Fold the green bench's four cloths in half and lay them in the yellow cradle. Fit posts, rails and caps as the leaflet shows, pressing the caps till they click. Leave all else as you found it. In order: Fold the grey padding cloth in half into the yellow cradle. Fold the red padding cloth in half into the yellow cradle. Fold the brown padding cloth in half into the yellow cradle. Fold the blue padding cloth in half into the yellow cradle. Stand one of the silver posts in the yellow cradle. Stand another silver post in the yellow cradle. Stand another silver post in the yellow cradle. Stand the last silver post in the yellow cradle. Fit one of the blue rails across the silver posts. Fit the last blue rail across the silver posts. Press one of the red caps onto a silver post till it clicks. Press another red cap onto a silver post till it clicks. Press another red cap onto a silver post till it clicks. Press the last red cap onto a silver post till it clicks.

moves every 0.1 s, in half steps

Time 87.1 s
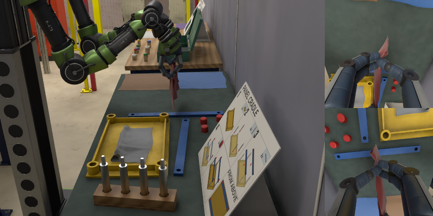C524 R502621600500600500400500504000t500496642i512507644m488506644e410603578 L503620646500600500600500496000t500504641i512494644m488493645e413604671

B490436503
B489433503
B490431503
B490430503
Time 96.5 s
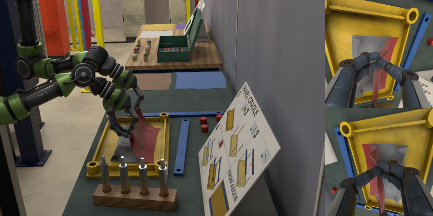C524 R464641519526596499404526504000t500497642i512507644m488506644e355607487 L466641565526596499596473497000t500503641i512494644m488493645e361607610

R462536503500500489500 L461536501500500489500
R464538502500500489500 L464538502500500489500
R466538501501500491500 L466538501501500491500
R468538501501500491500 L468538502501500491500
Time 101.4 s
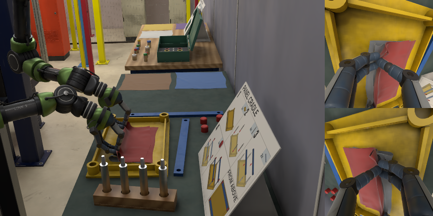C524 R454655520537593499407537504000t500497642i512507644m488506644e343603478 L455655566537593499593463497000t500503641i512494644m488493645e350604620

R529466501500500506500 L529466501501502508500
R533462501499500509500 L534464499499502509500
R535462500500500511500 L536464498499500509500
R537462500500500511500 L539464499500500511500
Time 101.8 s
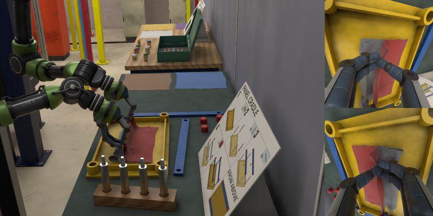C524 R458650520533594499406533504000t500497642i512507644m488506644e348605482 L460651566533594499594467496000t500503641i512494644m488493645e354605615

R539464499501500513500 L539464499500500511500
R540464498501500513500 L540464498501500513500
R543466499499500513500 L542464497501500513500
R545466498499500513500 L545466498502500514500
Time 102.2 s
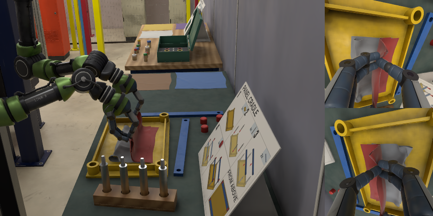C524 R465645520526596499404526504000t500497642i512507644m488506644e356607487 L467645566527596499596473496000t500503641i512494644m488493645e362607609

R545470498500500515500 L545470498502500514500
R544472497500500515500 L545472498500500515500
R545478498501500517500 L547476498500500515500
R547480498500500515500 L547478498500500515500
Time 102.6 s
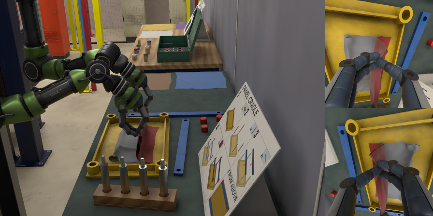C524 R474640520517599499401517504000t500497642i512507644m488506644e368608493 L475640565517599499598483496000t500503641i512494644m488493645e373608603

R549482499501500517500 L549482499501500517500
R549484499501500517500 L549484499501500517500
R548486499501500517500 L548486499501500517500
R543488499502500514500 L543488499500500515500
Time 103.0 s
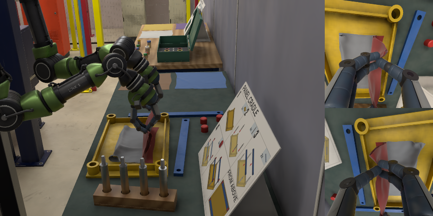C524 R482637519507600500400507504000t500497642i512507644m488506644e381607497 L484637565507600500600493496000t500503641i512494644m488493645e385607598

R536490498500500511500 L534492499501500513500
R525494498501500508500 L525494498501500508500
R514496498 L515496500
L506498500501500502500
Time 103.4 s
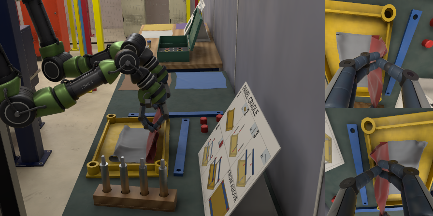C524 R487636519501600500400501504000t500497642i512507644m488506644e389606498 L489636565501600500600499496000t500503641i512494644m488493645e393605595

L500498500
hold
R498498501
hold
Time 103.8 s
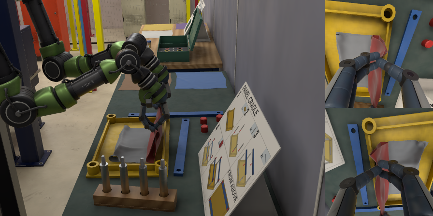C524 R487636519501600500400501504000t500497642i512507644m488506644e389605498 L489636565501600500600499496000t500503641i512494644m488493645e394605595

hold
hold
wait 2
R494502500499500498500 L494500500499500498500
R489506500498500496500 L489504500498500496500
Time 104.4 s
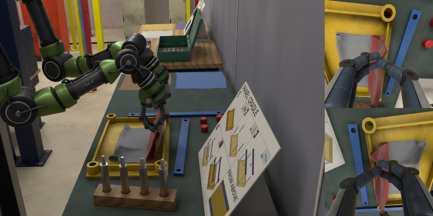C524 R487636519501600500400501504000t500497642i512507644m488506644e389605498 L489636565501600500600499496000t500503641i512494644m488493645e393605595

R481510501499500492500 L480508500499500492500
R475510502499500487500 L474510500499500487500
R468510501498500486500 L468512501500500485500
R461512501499500483500 L463512500499500483500
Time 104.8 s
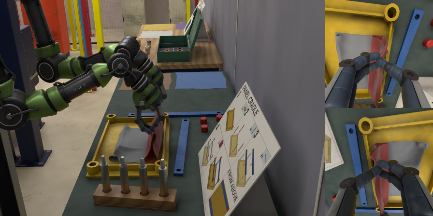C524 R483638519508600499400508504000t500497642i512507644m488506644e383607497 L485638565508600500600492496000t500503641i512494644m488493645e387606597

R460512502499500481500 L460512502499500481500
R458512503499500481500 L458512503499500481500
R458514503499500483500 L458514503499500483500
R457516501499500483500 L457516501499500483500i500514493
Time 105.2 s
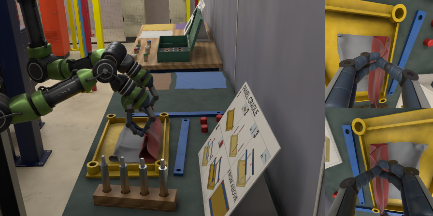C524 R477641520518598499402518504000t500497642i512507644m488506644e371608494 L479641565518598499598482496000t500503641i512494644m488493645e376608601

R457520501500500485500 L457520501500500485500
R457524501500500485500 L455524502500500485500
R457528501500500485500 L457526501498500486500
R457530501501500487500 L457530501498500486500
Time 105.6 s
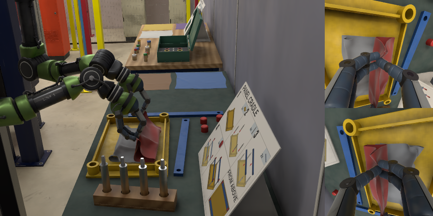C524 R470645520527596498404527504000t500497642i512507644m488506644e360607490 L472645565527596499596473496000t500503641i512494644m488493645e366608607

R458532503499500487500 L460532502499500487500
R460532502500500489500 L460532502500500489500
R464534502500500489500 L464534502500500489500t500485492
R466534501501500491500 L464534502501500491500
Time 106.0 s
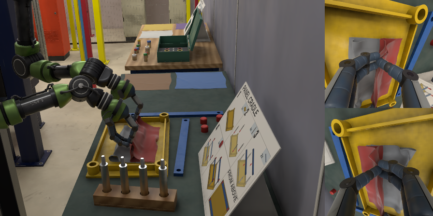C524 R464650520533594498406533504000t500497642i512507644m488506644e352606485 L466650566533594498594467497000t500503641i512494644m488493645e358606612

R468534501501500491500 L468534502499500492500
R470530502 L470532502500500494500m500515492
R477526501500500494500 L477526501
R483520501 L482520499500500496500
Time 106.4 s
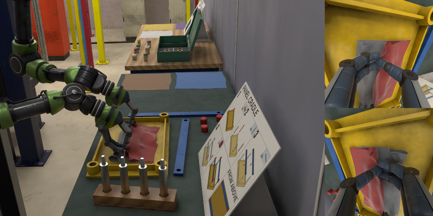C524 R460655520537593498407537504000t500497642i512507644m488506644e347605482 L461655566536593498593464497000t500502641i512494644m488493645e354605616

R489512500
hold
hold
hold
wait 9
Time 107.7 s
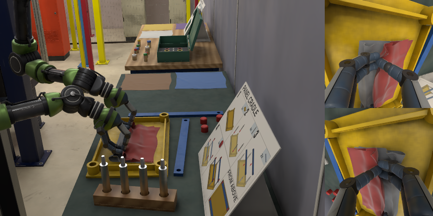C524 R459656520537593498407537504000t500497642i512507644m488506644e346604481 L461656566537593498593463497000t500502641i512494644m488493645e353605617

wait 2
Rt500512493i500489495m500490495 Lt500489494i500511495m500512494
Rt500500499i500499499m500499499 Lt500501500i500501499m500502498
Rt500488503i500508502m500509502 Lt500513504i500492502m500492501
Rt500485504i500510502m500511502 Lt500516504i500489502m500490501
Rt500485504i500510502m500511502 Lt500516504i500490502m500490502
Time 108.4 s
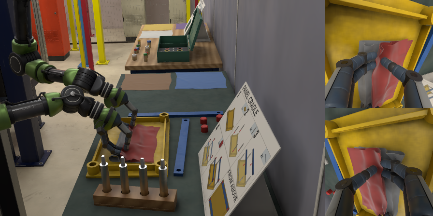C524 R459656520537593498407537504011t500486645i512514646m488514646e346604481 L461656566537593498593463497012t500515645i512486646m488486646e353605617

Rt500493501i500505501m500506501 Lt500507502i500494501
Rt500498500 Li500498500
Rt500499500i500502500m500502500 Lt500501500i500498500m500498500
R497494499501500502500t500490500i500510500m500510500 L496496502499500503500t500509500i500490500m500490500
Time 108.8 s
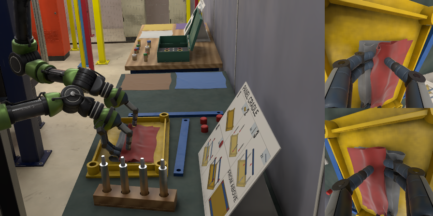C524 R459656520537593498407537504020t500481645i512518647m488518646e346604481 L461656566537593498593463497021t500520646i512482647m488482647e353605617

R496490500500500506500t500488500i500513500m500512500 L494490502500500506500t500512500i500488500m500487500
R493480499502500510500t500490500 L493480503500500511500
R492474501502500514500 L492472501502500514500
R492468501501500519500i500502500 L493466503501500519500m500498500
